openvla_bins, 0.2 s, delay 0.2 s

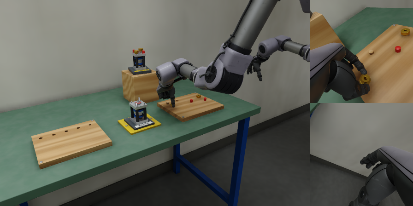R 581 -161 1393, 22 85 48, -17 -45 88, 96, tips 15 -12 123, 26 105 124, 5 106 125, -16 106 122, -40 102 103. L 85 1 1177, 25 87 42, 22 37 -90, 9, tips 14 -30 124, 22 -64 126, 5 -45 63, -12 -43 56, -28 -40 51. Base. Camera 1365, -3 -92 -40

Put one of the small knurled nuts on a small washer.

128 128 128 128 128 128 255 128 128 128 128 128 128 128 128 128 128 128 128 128 128 128 129 128 128 127 116 154 0 128 128 128 128 128 128 128 128 128 128 128 128 128 128 128 128 128 128
